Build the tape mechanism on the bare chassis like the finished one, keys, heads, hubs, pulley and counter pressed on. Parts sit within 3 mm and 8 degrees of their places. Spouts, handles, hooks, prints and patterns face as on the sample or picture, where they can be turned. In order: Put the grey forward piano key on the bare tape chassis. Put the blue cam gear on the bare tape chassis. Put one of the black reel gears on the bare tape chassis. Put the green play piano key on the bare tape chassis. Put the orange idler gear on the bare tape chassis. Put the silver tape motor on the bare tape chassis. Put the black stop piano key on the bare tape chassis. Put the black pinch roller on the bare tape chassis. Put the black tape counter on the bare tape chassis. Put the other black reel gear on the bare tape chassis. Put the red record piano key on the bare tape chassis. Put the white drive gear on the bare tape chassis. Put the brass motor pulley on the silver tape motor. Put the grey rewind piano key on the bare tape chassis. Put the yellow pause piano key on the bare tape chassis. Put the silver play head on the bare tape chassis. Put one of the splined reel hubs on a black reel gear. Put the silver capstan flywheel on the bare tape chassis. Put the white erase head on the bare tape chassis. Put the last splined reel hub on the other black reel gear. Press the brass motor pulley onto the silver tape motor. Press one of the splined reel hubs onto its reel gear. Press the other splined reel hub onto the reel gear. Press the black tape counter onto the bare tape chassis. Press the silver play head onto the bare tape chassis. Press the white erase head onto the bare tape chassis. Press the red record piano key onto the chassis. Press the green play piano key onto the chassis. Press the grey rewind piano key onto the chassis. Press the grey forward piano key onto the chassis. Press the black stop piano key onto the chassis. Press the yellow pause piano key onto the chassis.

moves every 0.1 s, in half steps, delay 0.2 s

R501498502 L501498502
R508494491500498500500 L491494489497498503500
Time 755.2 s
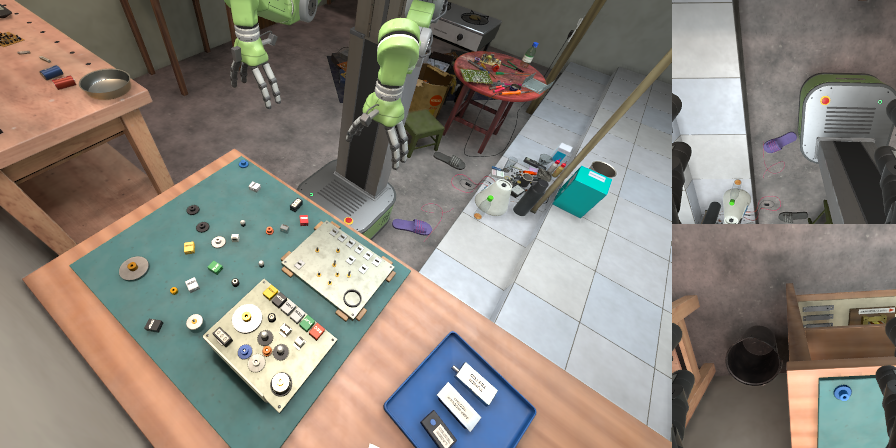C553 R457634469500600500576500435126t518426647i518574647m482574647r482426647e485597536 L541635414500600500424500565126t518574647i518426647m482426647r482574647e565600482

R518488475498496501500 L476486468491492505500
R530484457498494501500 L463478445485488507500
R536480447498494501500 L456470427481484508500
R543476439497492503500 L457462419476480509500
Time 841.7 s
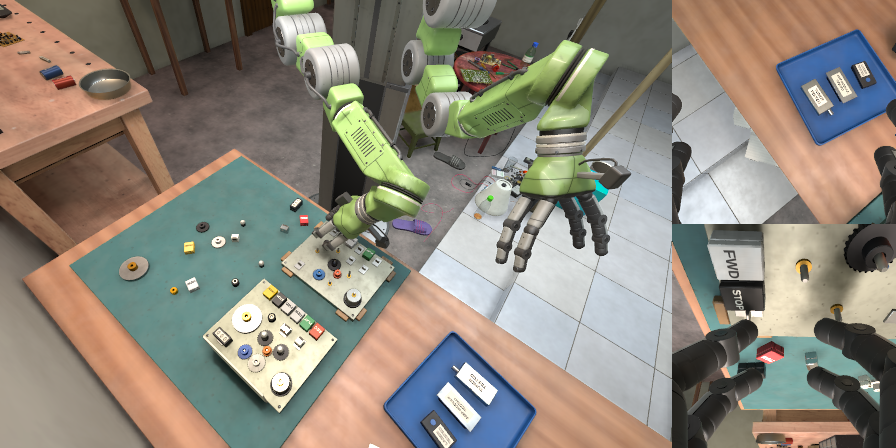C553 R508653358456586527447500415034t519476647i518526647m482524646r482476646e506587412 L596601316514577438403500477126t518574647i518426647m482426647r482574647e577605411

R399502451496476495500
R399504451496476495500
R401502451496478495500
R401502451496478495500
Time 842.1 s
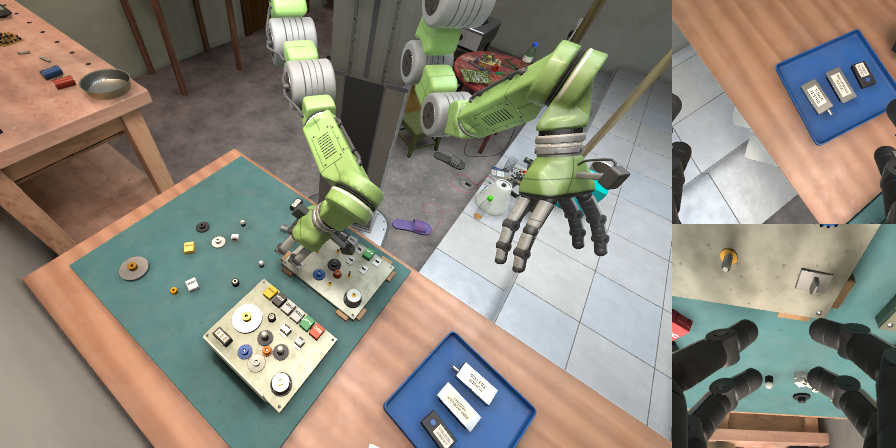C553 R487653348456588519462501407032t519476647i518524647m482524646r482476646e496595411 L596601316514577438403500477126t518574647i518426647m482426647r482574647e577605411

R401502451496476495500
R405502454496476495500
R412502457496480495500
R438510469497486497500
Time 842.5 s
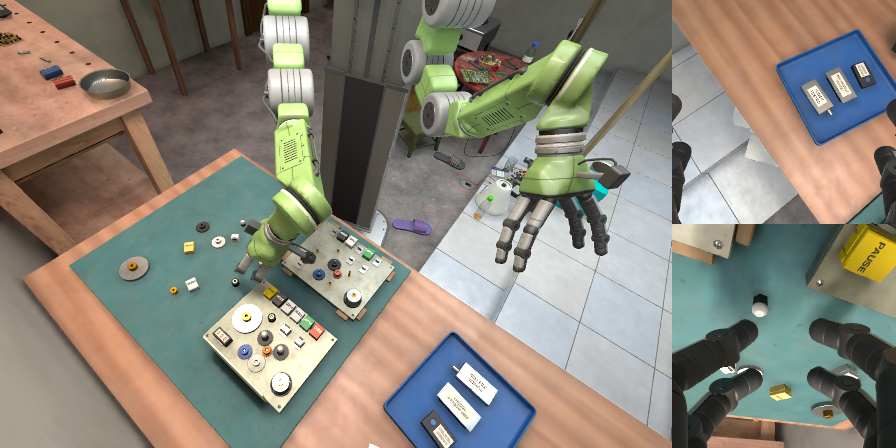C553 R467654337458590511477501403032t519476647i518524647m482524646r482476646e486597407 L596601316514577438403500477126t518574647i518426647m482426647r482574647e577605411

R464516483497490499500
R487512494
hold
hold
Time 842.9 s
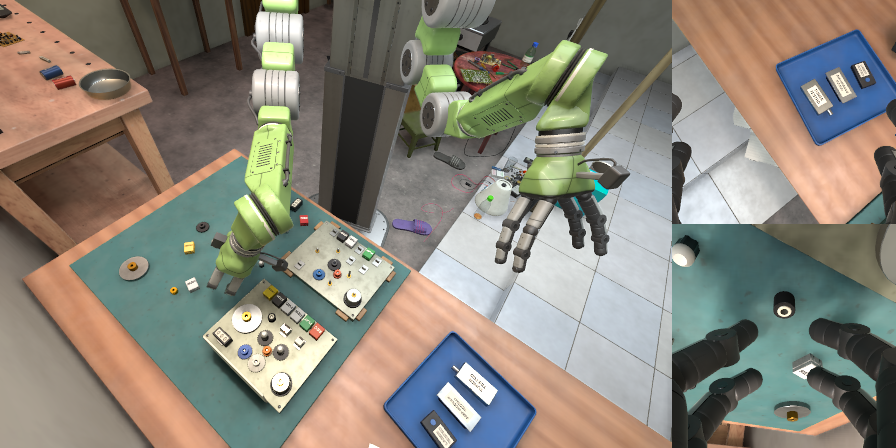C553 R458657332458591507485500401032t519476647i518524647m482524646r482476646e482596405 L596601316514577438403500477126t518574647i518426647m482426647r482574647e577605411

hold
R499506504
R500514506
R500520506
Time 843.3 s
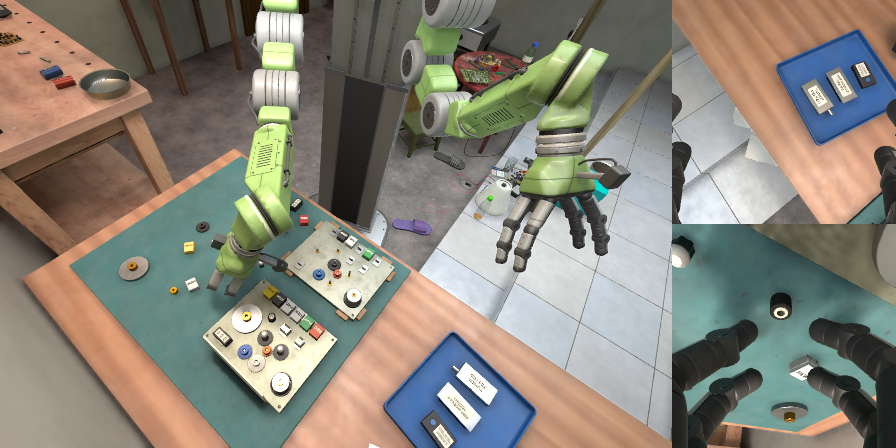C553 R458657332458591506485500401032t519476647i518524647m482524646r482476646e482596405 L596601316514577438403500477126t518574647i518426647m482426647r482574647e577605411

R500522506
R499518504
R499514504
hold
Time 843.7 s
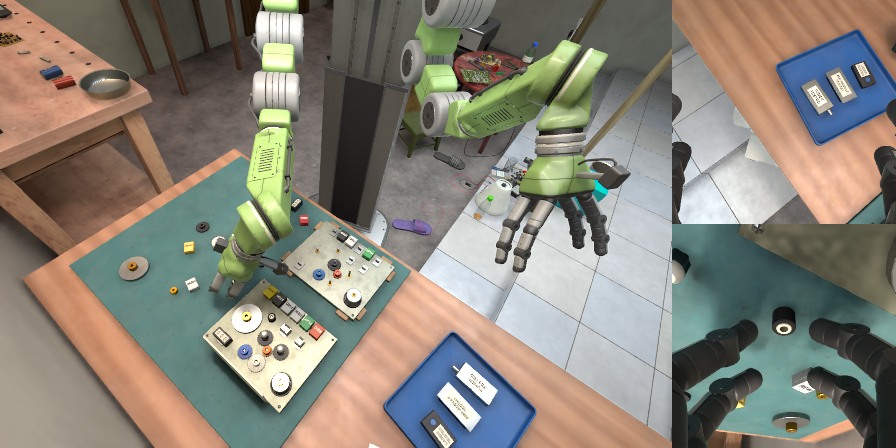C553 R458662332458591506485500401032t519476647i518524647m482524646r482476646e482598405 L596601316514577438403500477126t518574647i518426647m482426647r482574647e577605411

hold
hold
Rt500506500i500494500m500496501r500504501
hold
Rt500506500m500495500r500505500
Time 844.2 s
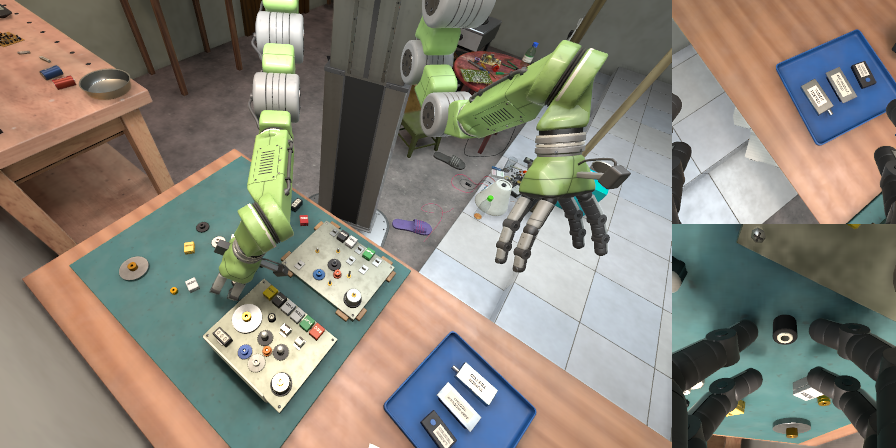C553 R458663332458591506485500401030t519477647i518523647m482523647r482477646e482598405 L596601316514577438403500477126t518574647i518426647m482426647r482574647e577605411

Rt500506500i500494500m500494500r500506500
Rt500506500i500494500m500494500r500506500
Rt500506500i500494500m500494500r500506500
Rt500505500i500494500m500494500r500506500
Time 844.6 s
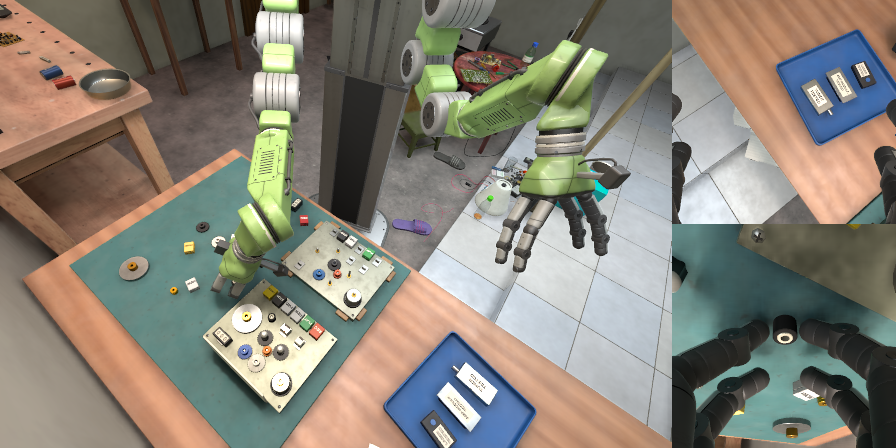C553 R458663332458591506485500401014t519486647i518516647m482517647r482483647e482598405 L596601316514577438403500477126t518574647i518426647m482426647r482574647e577605411

R499500503t500502499i500497499m500498499r500502499
Rt500505497i500492496m500494497r500505497
Rt500507496i500490495m500493496r500507496
R501492504t500507497
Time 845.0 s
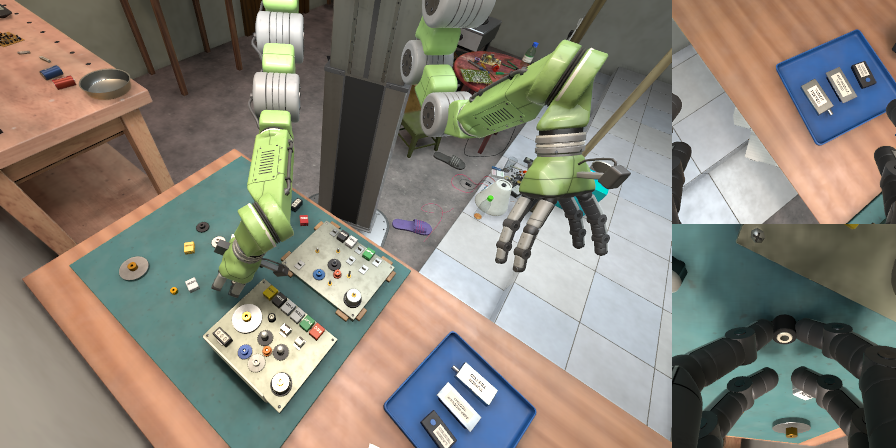C553 R458663332458591506485500401011t519487647i518514647m482511646r482489646e482598405 L596601316514577438403500477126t518574647i518426647m482426647r482574647e577605411

R504476505499496498500i500491497m500496499r500504499
R520464510499490498500t500506498i500492498m500499500r500501500
R545460520500484500500t500505499i500495499m500501501r500498501
R570466530501480502500i500494498
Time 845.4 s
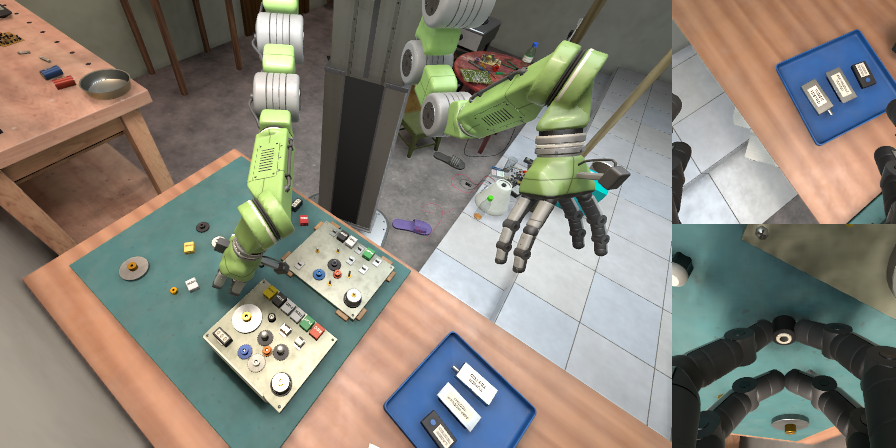C553 R460659333459591505488500401011t519487647i518514647m482507644r482493644e482599407 L596601316514577438403500477126t518574647i518426647m482426647r482574647e577605411

R585476535501478502500
R591486535502478499500t500505498i500492497r500501500
R593492534502478499500m500499500
R593494534502476499500t500506497i500491497m500498499r500502499
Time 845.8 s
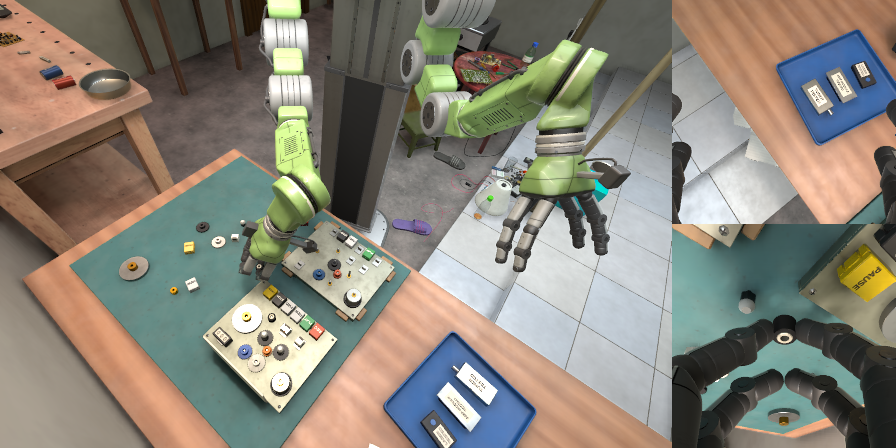C553 R476654338458591498503500400011t519487647i518514647m482508645r482492644e490604416 L596601316514577438403500477126t518574647i518426647m482426647r482574647e577605411

R594496536500476500500t500507497i500490497m500497499r500503499
R594496536500476500500
R594498536500478500500t500506498i500491497m500499500r500501500
R589496536502478499500m500499499r500501499
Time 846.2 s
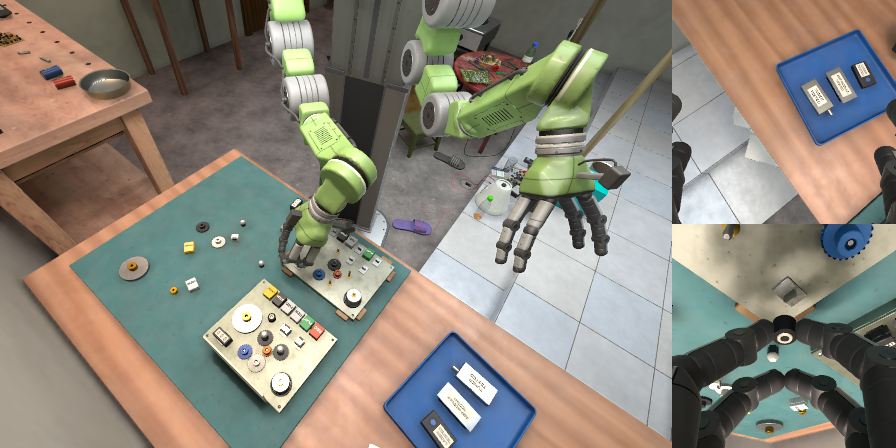C553 R496653345459591491520500402010t519488647i518514647m482507644r482493644e497608423 L596601316515577438403500477126t518574647i518426647m482426647r482574647e577605411

R582496532502480499500t500505498i500493497m500501500r500499500
R564500524499484498500t500504498
R538508516499490498500i500494498r500499501
R513510508
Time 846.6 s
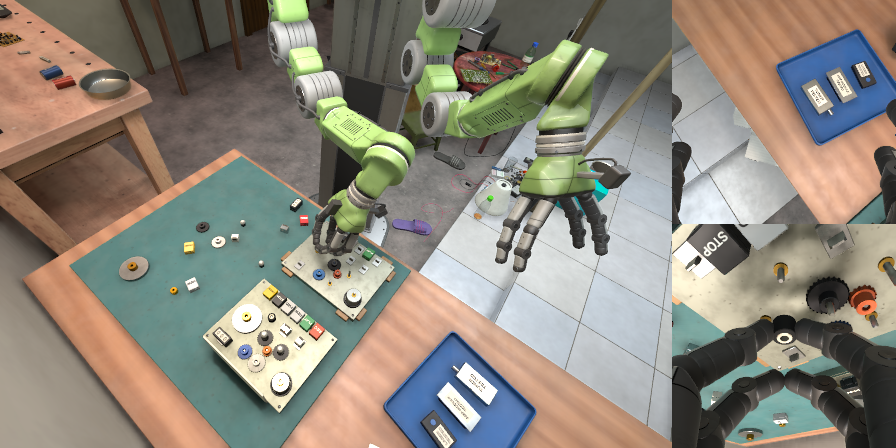C553 R513653351461591485534500406011t519487647i518514647m482508644r482492644e504608428 L596601316514577438403500477126t518574647i518426647m482426647r482574647e577605411

R503504503
hold
hold
hold
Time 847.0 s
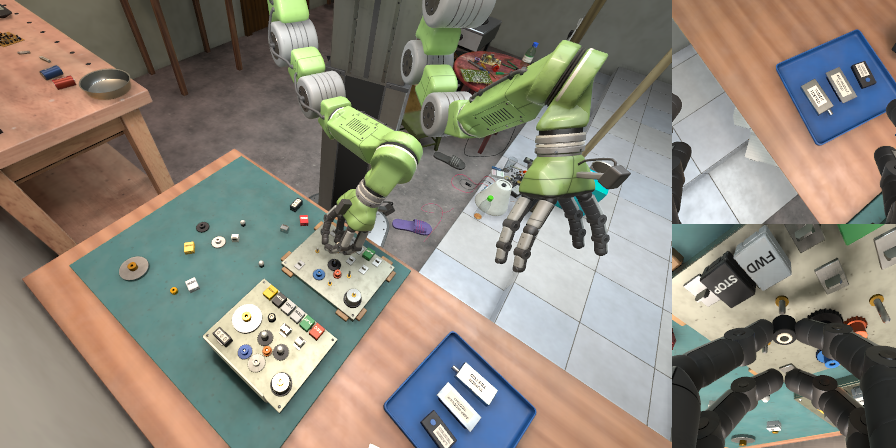C553 R515654352461591485536500407011t519487647i518514647m482508644r482491645e504609429 L596601316515577438403500477126t518574647i518426647m482426647r482574647e577605411

R499504504
R500508506501500502500
R499510504
R499508503
R497508503
